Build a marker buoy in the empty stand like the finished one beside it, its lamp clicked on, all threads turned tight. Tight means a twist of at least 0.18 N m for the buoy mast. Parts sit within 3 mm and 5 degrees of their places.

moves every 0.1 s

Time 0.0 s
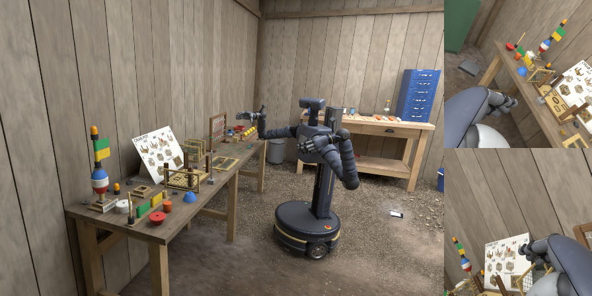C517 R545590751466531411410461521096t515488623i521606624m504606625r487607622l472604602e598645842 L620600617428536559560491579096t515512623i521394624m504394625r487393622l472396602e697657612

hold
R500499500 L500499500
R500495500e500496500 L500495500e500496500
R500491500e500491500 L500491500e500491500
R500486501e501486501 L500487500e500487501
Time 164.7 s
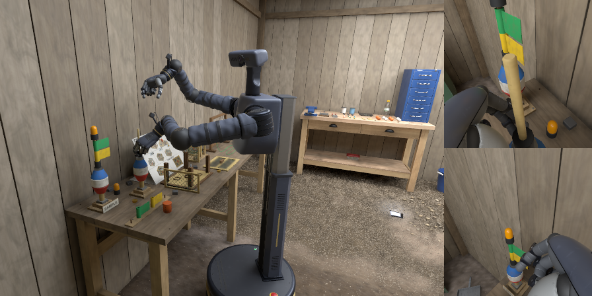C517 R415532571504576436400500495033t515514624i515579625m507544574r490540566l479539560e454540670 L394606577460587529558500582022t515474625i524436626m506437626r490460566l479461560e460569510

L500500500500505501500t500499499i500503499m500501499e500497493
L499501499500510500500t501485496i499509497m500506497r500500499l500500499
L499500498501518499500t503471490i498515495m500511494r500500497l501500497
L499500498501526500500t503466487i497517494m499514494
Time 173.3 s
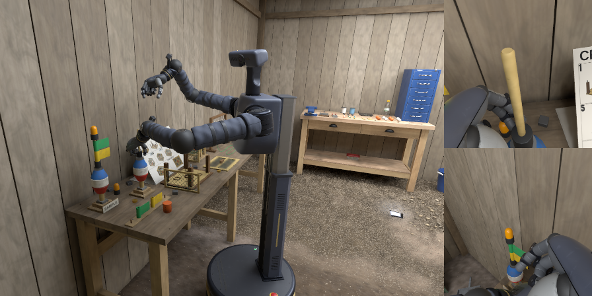C517 R415532571504576436400500495033t515514624i515579625m507544574r490540566l479539560e454540670 L394607577504587549600500493038t514480624i524427625m506427625r490460565l478460558e465564486

L502499500500465500500
L502499500501462500500l501500501
L502499501500459500500
L503500502500458500500e490504537
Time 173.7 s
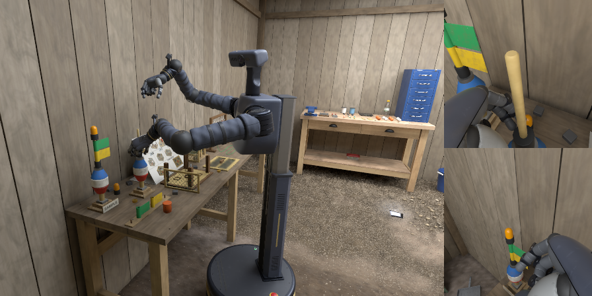C517 R415532571504577436400500495033t515514624i515579625m507544574r490540566l479539560e454540670 L394607577477587544588500547038t514480624i524427625m506427625r490460566l479460559e464567492

L503500503500460500500l500501501
L502500502499466500500
L501500502499474499500
L501500500499485499500
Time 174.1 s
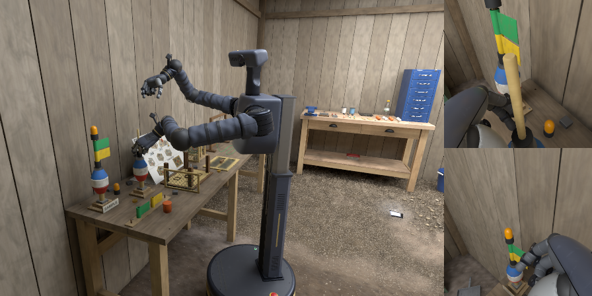C517 R415532571504576436400500495033t515514624i515579625m507544574r490540566l479539560e454540670 L394606577460587530559500581038t514480624i524427625m506427625r490460566l478461560e460569508

hold
L500501499
L500501500500500500500
hold
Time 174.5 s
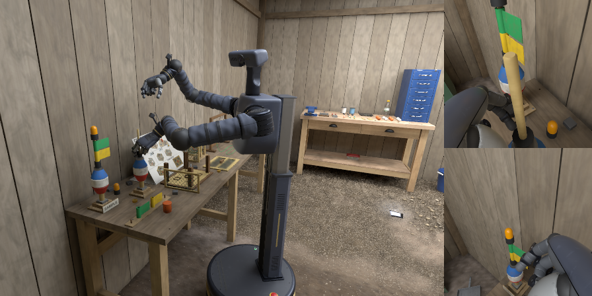C517 R415532571504577436400500495033t515514624i515579625m507544574r490540566l479539560e454540670 L394607577459587529558500582038t514480624i524427625m506427625r490460566l478461560e460569510

Lt501497500i500502500m501502500
Lt501496500i500504500m501504500
L500500500
Lt500497500i500504500m500504500
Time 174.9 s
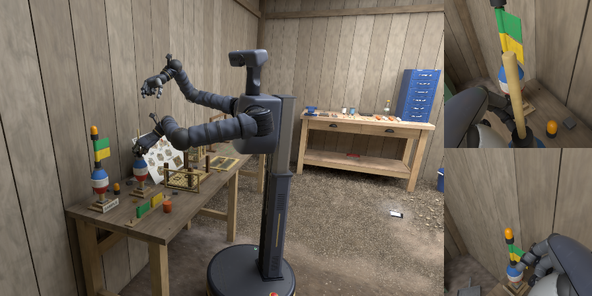C517 R415532571504576436400500495033t515514624i515579625m507544574r490540566l479539560e454540670 L394607577459587529558500582031t515477624i524431625m507430625r490460566l478461560e460569510

Lt500497500i500504500m500504500
Li500504500m500504500
Lt500497500i500504500m500504500
Lt500497500i500504500m500504500
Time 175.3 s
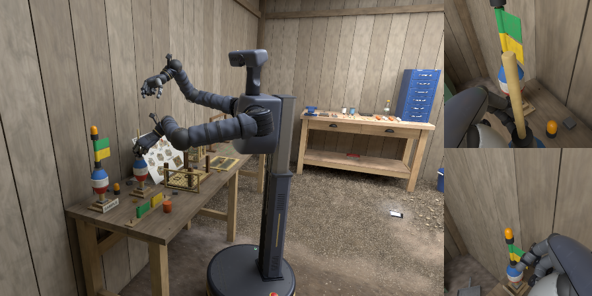C517 R415532571504576436400500495033t515514624i515579625m507544574r490540566l479539560e454540670 L394607577459587529558500582024t515474624i524435625m507435625r490460566l478461560e460569510

L500499500500501500500i500504500m500504500
L500499500500505500500t500502500i500499500m500504500e500497493
L499500500500509500500t500495499i499502499m500502499e501497487
L499500499500517500500t502479494i498509497m499507497r500500497l501500498
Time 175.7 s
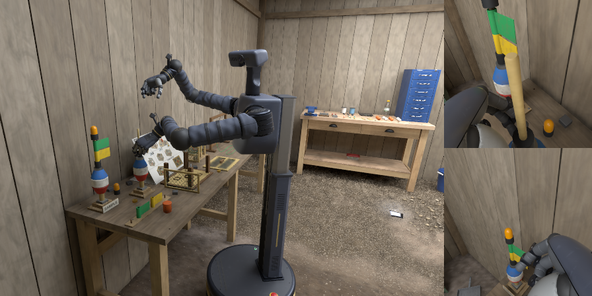C517 R415532571504576436400500495033t515514624i515579625m507544574r490540566l479539560e454540670 L394607577462587532565500576022t515474624i524436625m507437625r490460566l478461560e460568508

L499500498500525500500t503466488i498516495m499512494
L498500497501533500500t502473490i498514495m499511495r500500497l501499497e507496461
L497500498501539500500t502472489i498516495m499513494r500500497l501500497
L497501498500542500500t503469487i497517494m499515493r500500497
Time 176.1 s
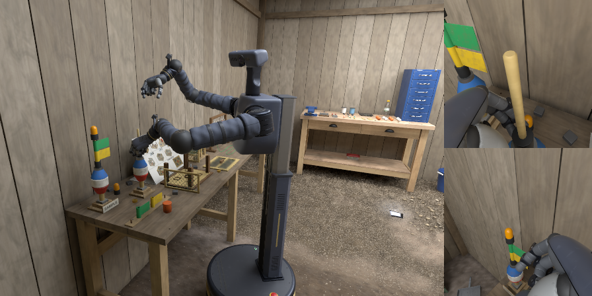C517 R415532571504576436400500495033t515514624i515579625m507544574r490540566l479539560e454540670 L394607577483587546594500535019t515471624i524437625m506437625r490460562l479461556e463567493

L497501499500542500500t504466485i497519493m499517492r500500497l500500498e507491475
L497501500501538500500m500517492r500500497l500500498e503486485
L497501501501534499500l500500498
L497501500500531499500r500499497l500499498
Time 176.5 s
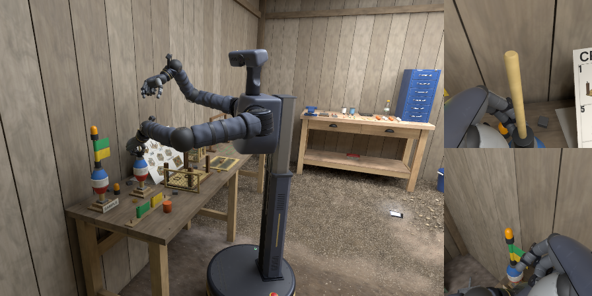C517 R415532571504576436400500495033t515514624i515579625m507544574r490540566l479539560e454540670 L394607577510587549598499481018t515471624i524437625m507437625r490460559l479461554e465563486

L497501501500530500500
L497500501500530500500
L498500502501529500500r500499499l500499499
L499500503501525501500
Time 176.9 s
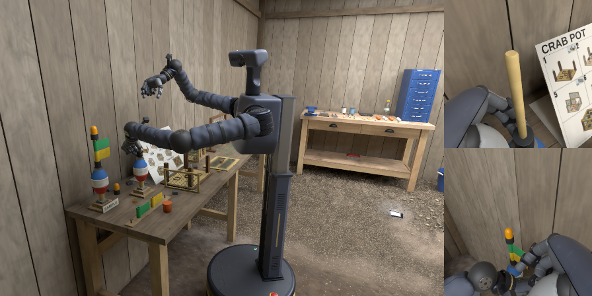C517 R415532571504577436400500495033t515514624i515579625m507544574r490540566l479539560e454540670 L393607577529586541582499443018t515471624i524437625m507437625r490459557l478459552e463567494

L500500502500518501500
L501500501500509500500r499499499l500499499
L500500500500503500500
hold
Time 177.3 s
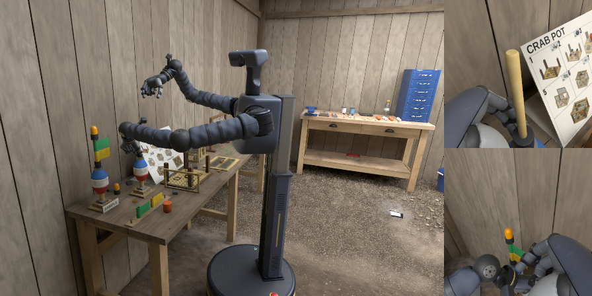C517 R415532571504576436400500495033t515514624i515579625m507544574r490540566l479539560e454540670 L393607577533587537574500433018t516470624i524437625m507437625r490458556l478458551e462568501

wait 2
Lt501481494i498511497m499510496
Lt500498500i500501500m500501500
Lt500501500i500499500m500499500
L501500500500499500500t500502500i500498500m500497500
